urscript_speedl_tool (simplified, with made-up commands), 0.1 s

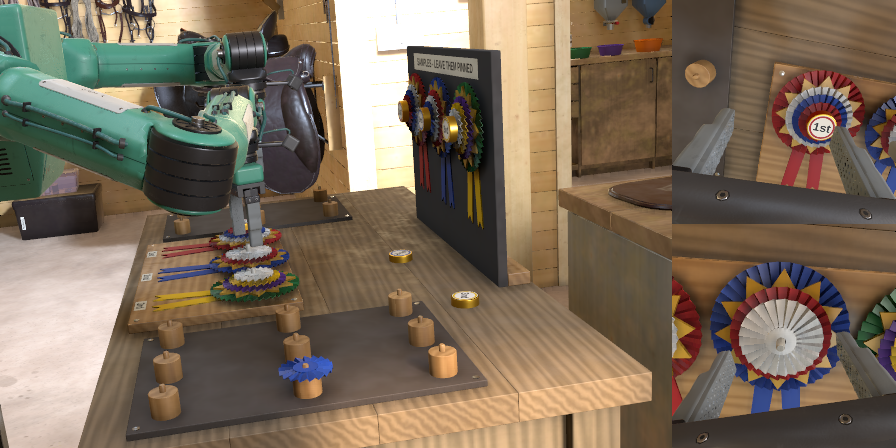R -177 329 1291, 0 100 0, 40 0 -92, 85. L -173 246 1500, 0 100 0, 16 0 -99, 80. Base. Camera 1281, -2 24 97, 100 8 0

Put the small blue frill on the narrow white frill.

right: speedl(in_tool([-0.037, 0.206, -0.032, 0.00, 0.00, 0.00]), a=5)
right: rq_move(59)
left: speedl(in_tool([0.000, 0.000, 0.000, 0.00, 0.00, 0.00]), a=5)
left: rq_move(69)
set_base([0.000, 0.000, 0.00])
